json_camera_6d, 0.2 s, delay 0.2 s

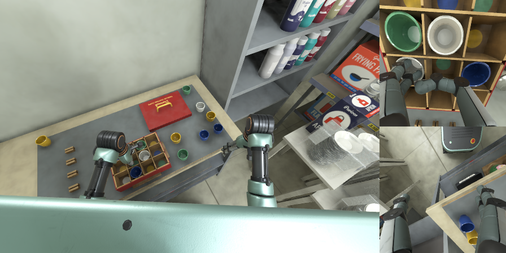R 230 117 711, 0 52 85, -100 -3 2, 126, tips 0 -75 146, 12 74 147, -12 74 147. L -275 166 744, -1 50 87, 46 77 -44, 15, tips 0 -26 100, 12 -68 146, -12 -49 146. Base. Camera 1639, 0 -52 -85
{"right": {"position": [0.230, 0.117, 0.711], "rotation": [-0.041, 0.851, -0.523, -0.999, -0.035, 0.021], "gripper": 0.126, "thumb": [0.000, -0.075, 0.146], "index": [0.012, 0.074, 0.147], "middle": [-0.012, 0.074, 0.147]}, "left": {"position": [-0.275, 0.166, 0.744], "rotation": [0.887, -0.398, 0.234, 0.461, 0.771, -0.439], "gripper": 0.015, "thumb": [0.000, -0.026, 0.100], "index": [0.012, -0.068, 0.146], "middle": [-0.012, -0.049, 0.146]}, "base": [0.000, 0.000, 0.000]}

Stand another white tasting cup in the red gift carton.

{"right": {"position": [0.230, 0.117, 0.711], "rotation": [-0.041, 0.851, -0.524, -0.999, -0.035, 0.020], "gripper": 0.126, "thumb": [0.000, -0.075, 0.146], "index": [0.012, 0.074, 0.147], "middle": [-0.012, 0.074, 0.147]}, "left": {"position": [-0.275, 0.166, 0.743], "rotation": [0.887, -0.398, 0.234, 0.461, 0.771, -0.438], "gripper": 0.021, "thumb": [0.000, -0.025, 0.099], "index": [0.012, -0.062, 0.146], "middle": [-0.012, -0.064, 0.145]}, "base": [0.000, 0.000, 0.000]}
